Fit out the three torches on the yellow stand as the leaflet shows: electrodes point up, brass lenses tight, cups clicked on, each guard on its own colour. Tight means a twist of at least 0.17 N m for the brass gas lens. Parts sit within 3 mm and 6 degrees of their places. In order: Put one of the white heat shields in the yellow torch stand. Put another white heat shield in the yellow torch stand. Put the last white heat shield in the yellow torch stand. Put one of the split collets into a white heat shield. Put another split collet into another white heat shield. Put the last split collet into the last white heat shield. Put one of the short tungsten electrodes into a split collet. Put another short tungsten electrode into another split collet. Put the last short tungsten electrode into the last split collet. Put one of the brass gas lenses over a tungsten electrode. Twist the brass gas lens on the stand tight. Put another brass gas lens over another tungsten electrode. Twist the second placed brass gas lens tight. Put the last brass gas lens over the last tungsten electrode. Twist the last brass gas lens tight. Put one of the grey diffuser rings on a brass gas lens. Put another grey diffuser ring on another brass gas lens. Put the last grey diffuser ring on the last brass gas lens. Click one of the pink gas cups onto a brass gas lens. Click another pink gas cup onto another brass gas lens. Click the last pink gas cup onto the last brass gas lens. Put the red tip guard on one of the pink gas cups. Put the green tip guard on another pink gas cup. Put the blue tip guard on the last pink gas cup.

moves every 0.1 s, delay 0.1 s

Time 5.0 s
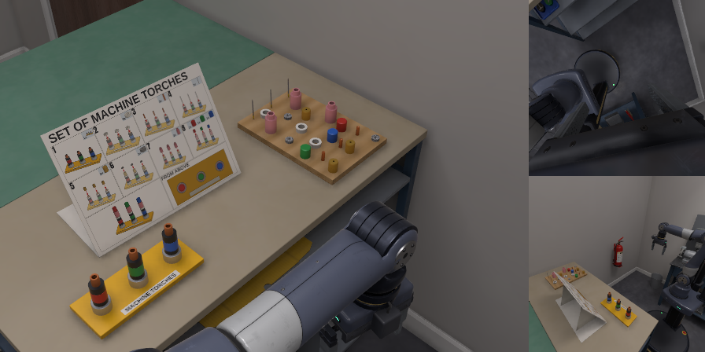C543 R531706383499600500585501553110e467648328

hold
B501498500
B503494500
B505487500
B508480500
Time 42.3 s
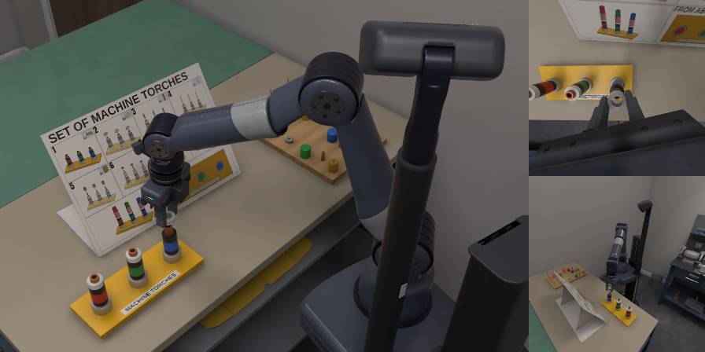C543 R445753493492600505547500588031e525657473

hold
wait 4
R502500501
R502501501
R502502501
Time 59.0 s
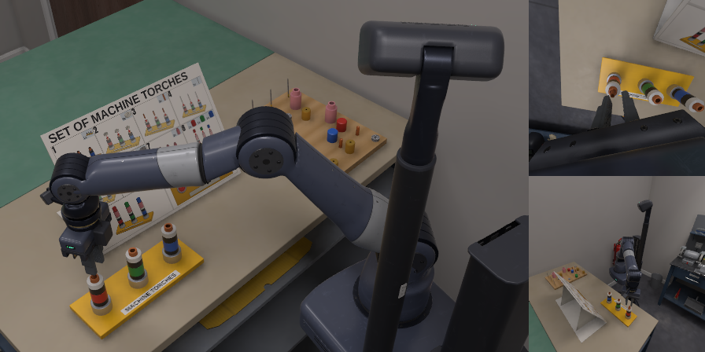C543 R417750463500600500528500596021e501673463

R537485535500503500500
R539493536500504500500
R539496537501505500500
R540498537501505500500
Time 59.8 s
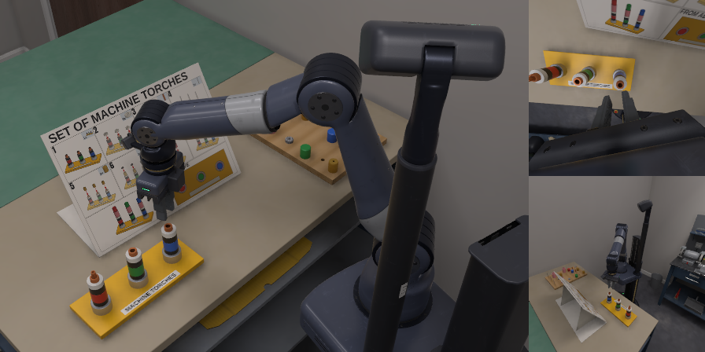C543 R452747497499600499540501592021e527656474

R540505537501505500500
R539505537501505499500
R539505536500504499500
R539507537500504500500
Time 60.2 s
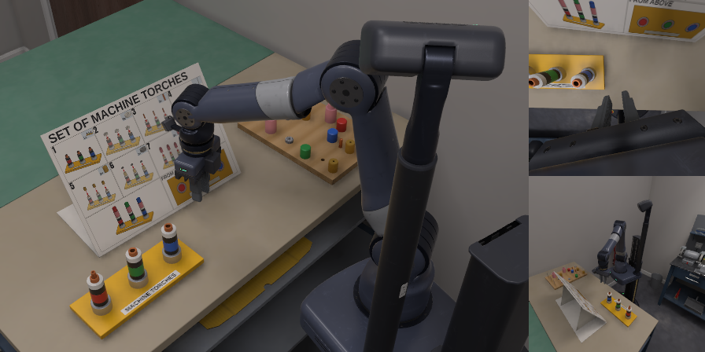C543 R467749511500600499545501589021e536653477

R539507537501505500500
R539507537501505500500
R539508537501504499500
R539508537501504499500
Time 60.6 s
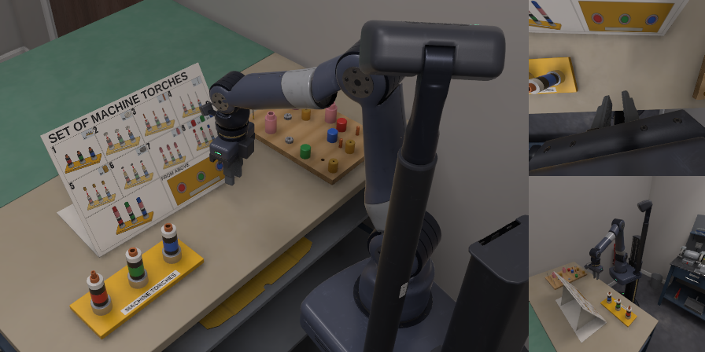C543 R484752527500600500551500586021e542651481

R538509536500504500500
R538509536500504500500
R539509537500504499500
R538509536501505499500
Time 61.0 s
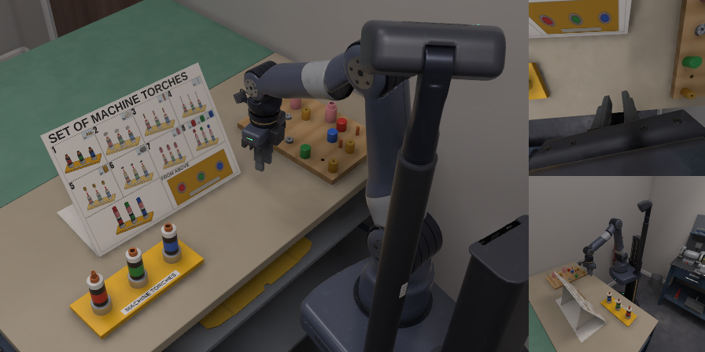C543 R503757544500600499557501582021e546652486

R538510537501505500500
R538511536501504500500
R538511537501504499500
R537511536501504499500
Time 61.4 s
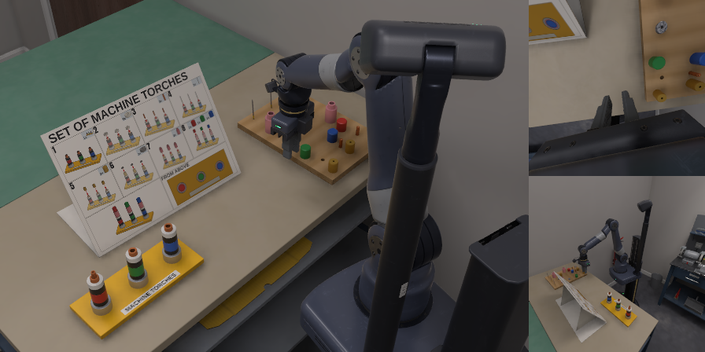C543 R520762560500600500563500578021e549654495

R537511536500504500500
R538511536500505500500
R538512537501505499500
R536513535501503499500
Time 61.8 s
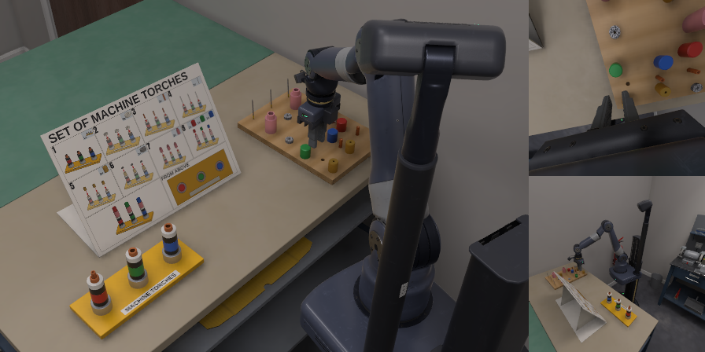C543 R535766574499600500567500574021e553659506

R536514535
R531513530500501500500
R522511520
R512507511
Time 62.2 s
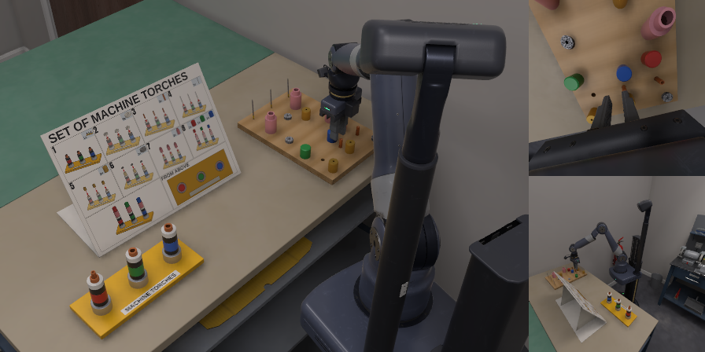C543 R548772586499600499569501573021e557665517

R504503504
R500501500
R500500499
hold
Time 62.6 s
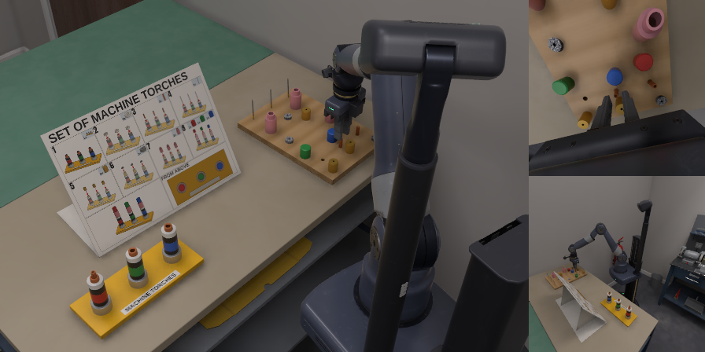C543 R549773587500600500568500573021e557666518

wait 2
R500502499
R500505498
R500508498
R500510499
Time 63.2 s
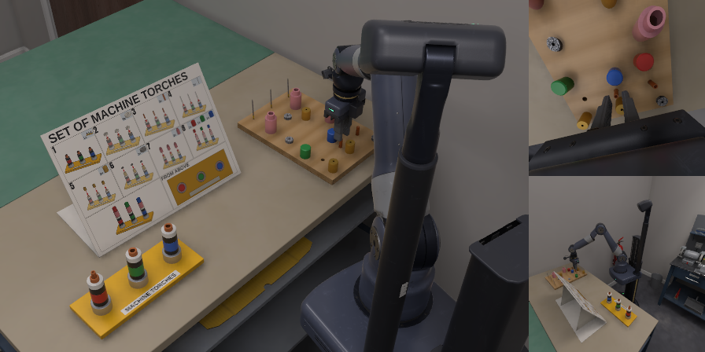C543 R549775587500600500569500573021e557666519

R500509499
R500506499
R500503499
hold
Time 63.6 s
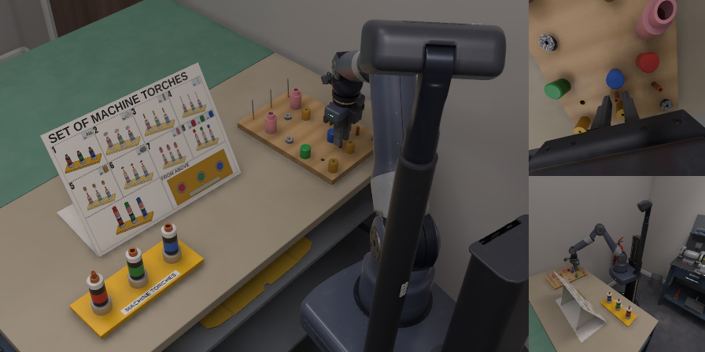C543 R549779587500600500569500573021e557668520

hold
hold
R501500499500500500479
hold
hold
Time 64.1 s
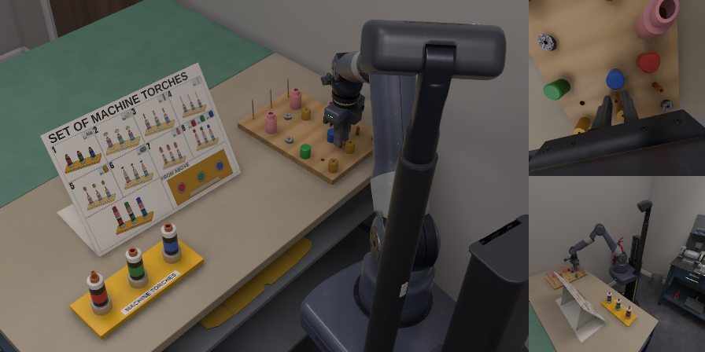C543 R549779587500600500568500573009e557668520

R500499500
R500495500
R500489499
R497484495
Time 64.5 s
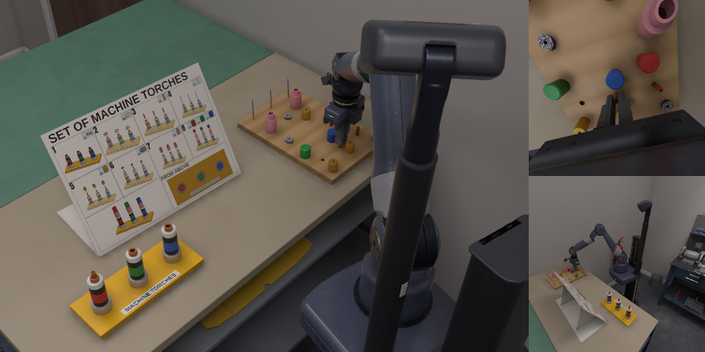C543 R549778587500600500568500573008e557667519

R492483488
R483483477500499500500
R474484467500498500500
R469486460500497500500
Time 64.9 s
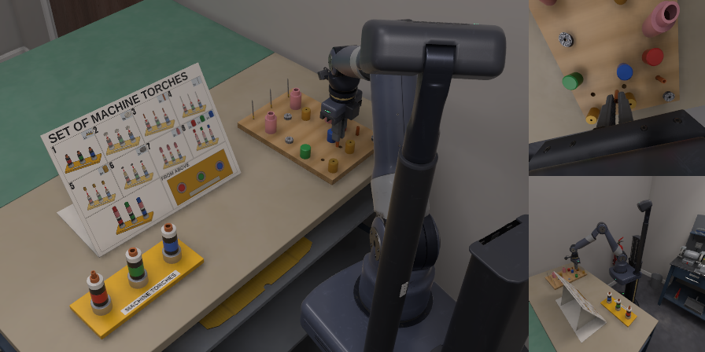C543 R543770580500600500568500574008e555661510

R467487458500496500500
R466487458500496500500
R466488459499496500500
R465488459499496501500
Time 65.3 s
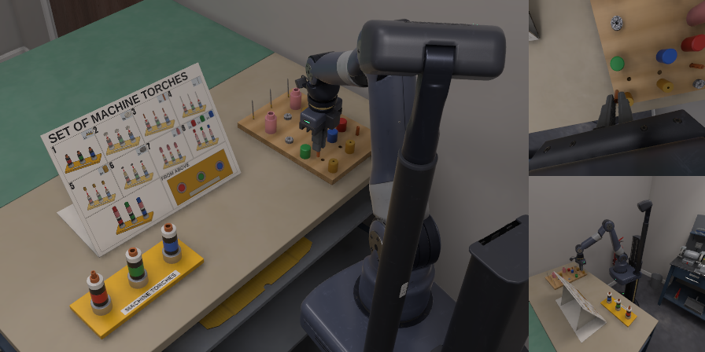C543 R528765562501600501564499577008e551654496

R465489460499496501500
R464489460500496501500
R463489460500496500500
R463490461499497500500
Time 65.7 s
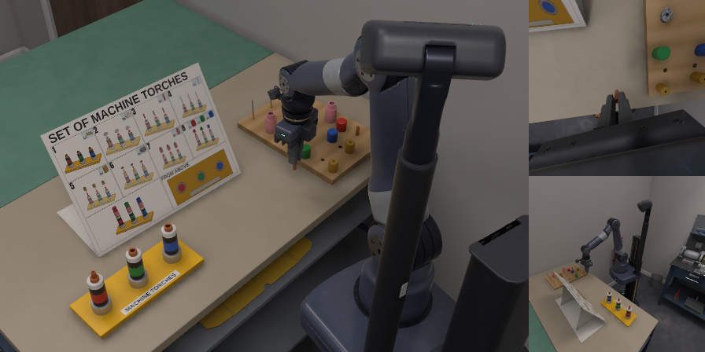C543 R512760545500600501559499581008e549651485

R463490462499497501500
R462490462499496501500
R462490463499496501500
R460490463499496501500
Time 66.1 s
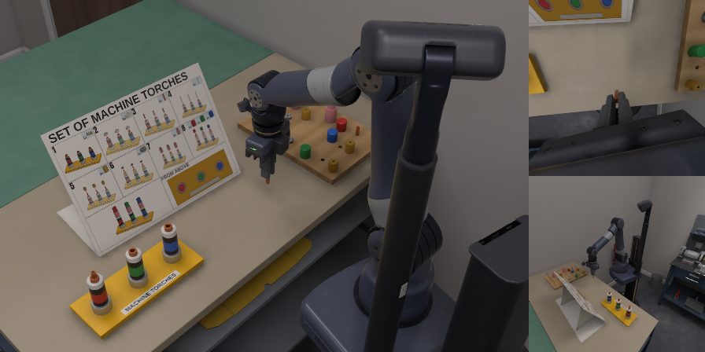C543 R495756528500600501554499584008e546650479

R461491464499496500500
R460491464500496500500
R459491464500496501500
R459491465499496501500
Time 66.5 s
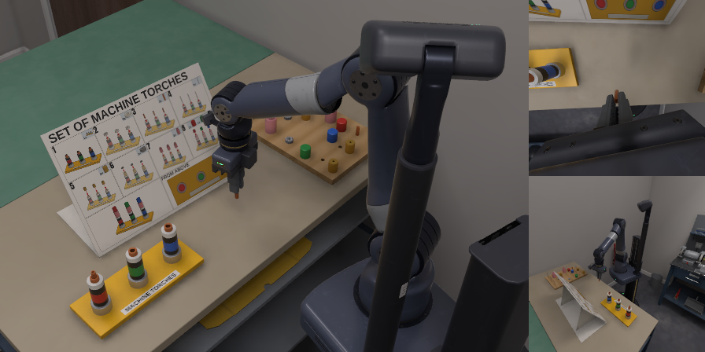C543 R477752512501600501549499587008e541651475

R458492466499496500500
R458492466499496500500
R458493466499496501500
R458493467500496501500
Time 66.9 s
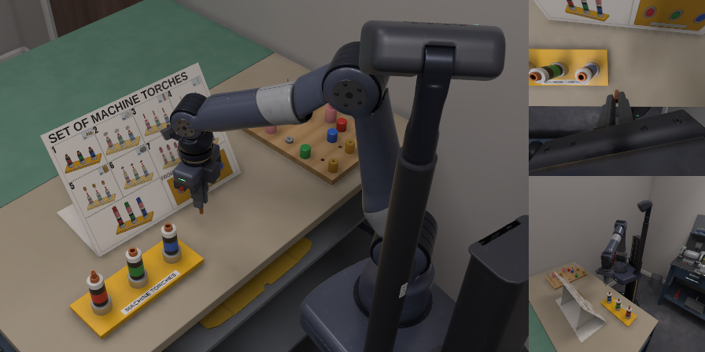C543 R458748497501600500544499590008e530654473

R458494468500497501500
R457496468499497501500
R457498469
R464501473500499500500
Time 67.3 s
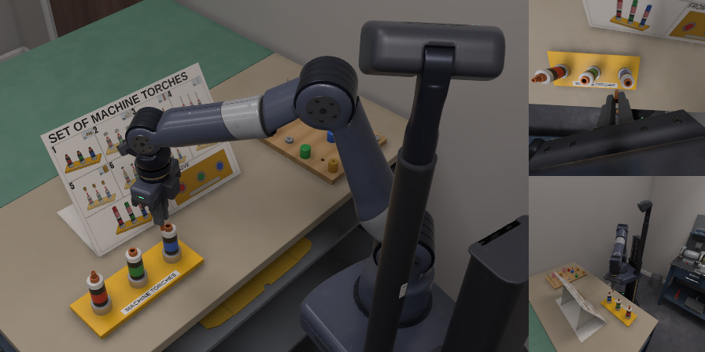C543 R439746483500600500539500592008e517661470

R476504482
R487505491
R496503497
hold
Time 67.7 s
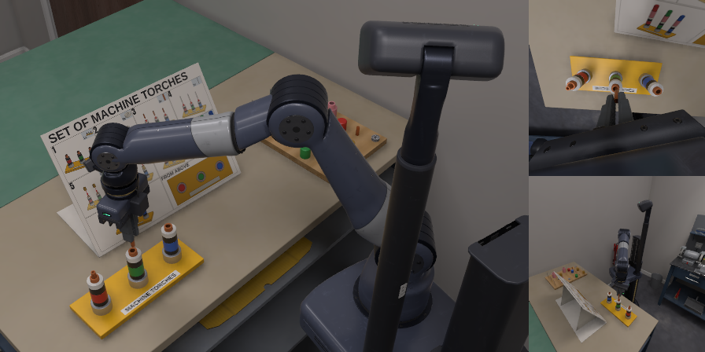C543 R429748476500600501539499592008e510665468

hold
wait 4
R501500500
R501501500
R502503500
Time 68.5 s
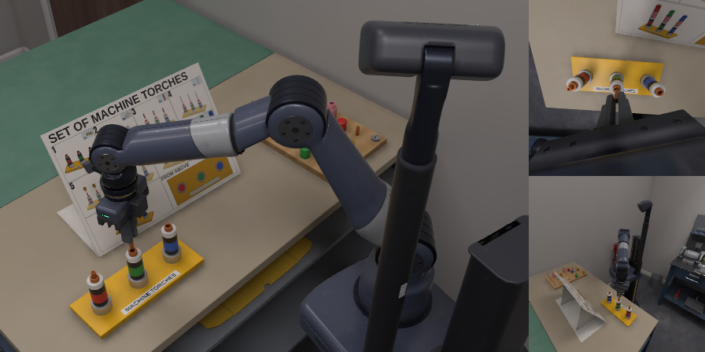C543 R429749476500600500539499592008e510665468

R502504500
R501504500
R501504500
R501504500
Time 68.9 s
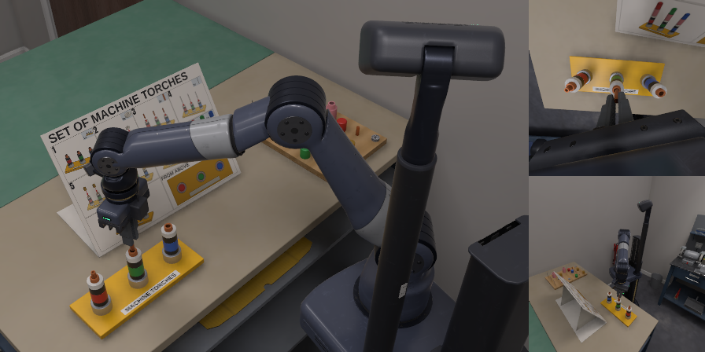C543 R429751476500600500539499592008e510665468

R501504500
R501505500
R501505500
R501505500
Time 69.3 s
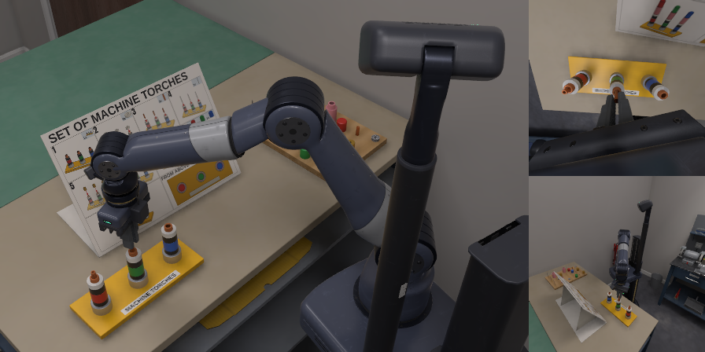C543 R429753476500600500539499592008e509666468

R501505500
R501505500
R501505500
R502504501
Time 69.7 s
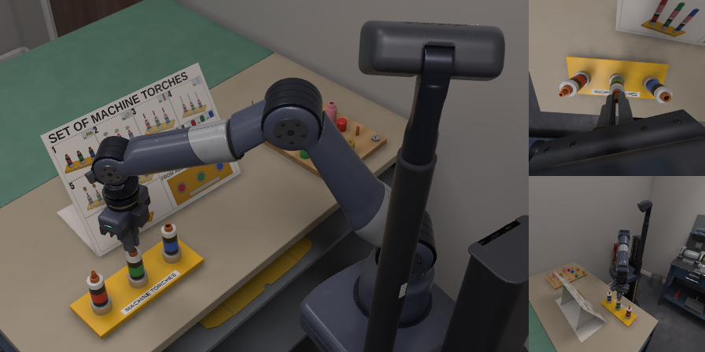C543 R429756476500600500539499592008e509666468

R502504501
R501503500
hold
hold
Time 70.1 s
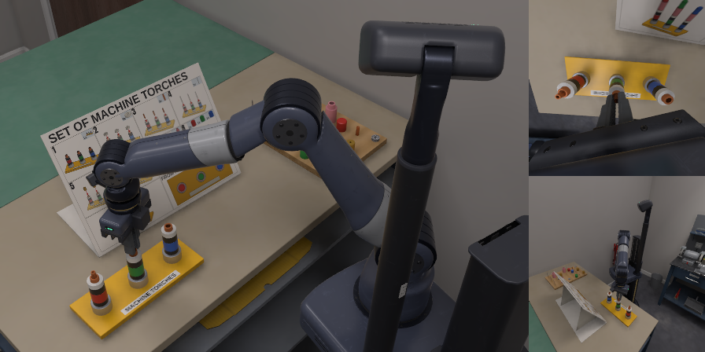C543 R429757476500600500539500592008e508666468

R501501500499500500513
hold
hold
hold
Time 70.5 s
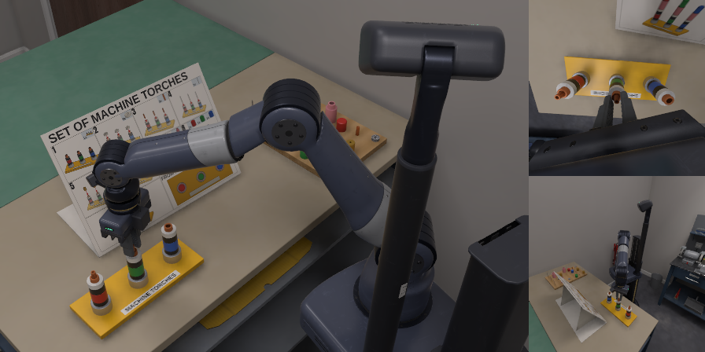C543 R429758476500600500539500592021e508667469

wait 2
R502494501
R503484502
R510477509
R522475520500503500500
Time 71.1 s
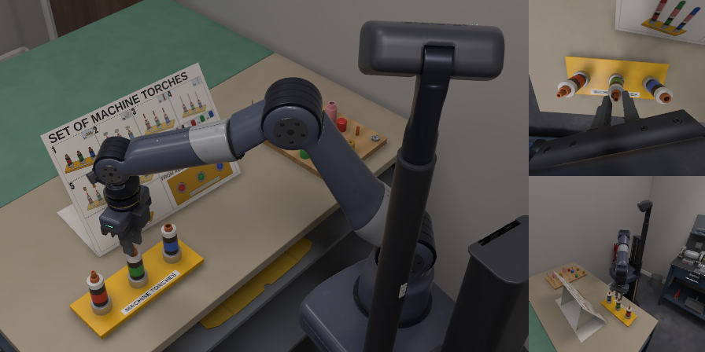C543 R430753477500600500539500592021e511664469

R532479529500506500500
R538486535501509500500
R540493538501511500500
R540497538500511500500
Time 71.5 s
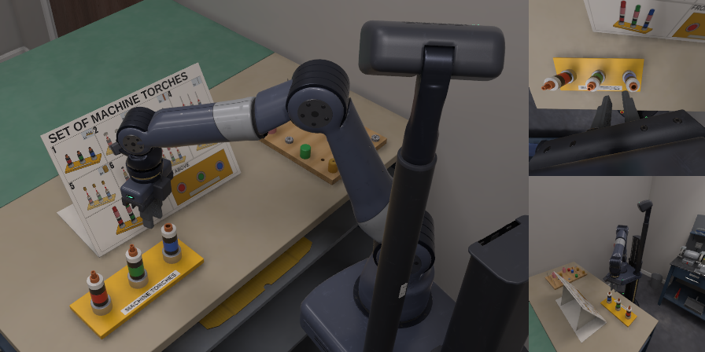C543 R444746490500600500549500587021e524657473

R540500537500511500500
R541501538500511500500
R541502538500511499500
R540504538500511499500
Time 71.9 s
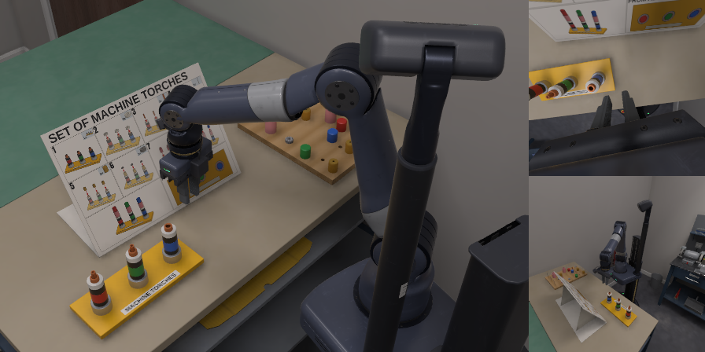C543 R464746509500600500564501577021e535653476

R541505538501511500500
R541506538501511500500
R540506537500511499500
R540507538500512499500
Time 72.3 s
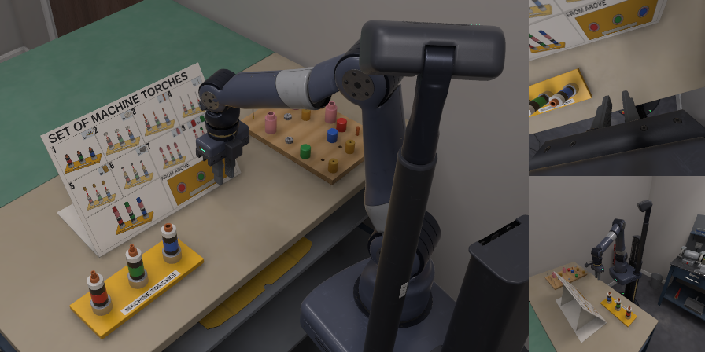C543 R482749525500600499576501565021e542651480

R540507538501512500500
R539507537501511500500
R539508537501511499500
R540509538500511499500
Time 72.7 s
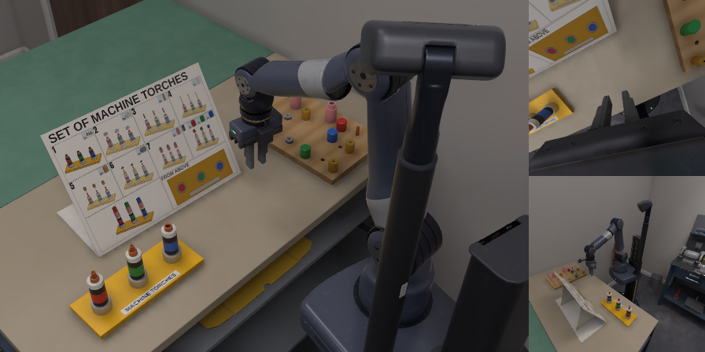C543 R499752541500600500586500551021e547651484

R540509538500511500500
R539510538501511500500
R539510538501511499500
R539510538501511499500
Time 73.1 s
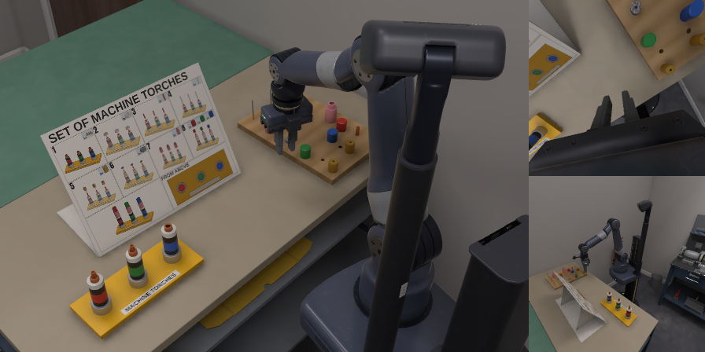C543 R514756555500600500593501537021e549653493

R539511538501511500500
R538511537500511500500
R539512538500511500500
R539512537501511499500
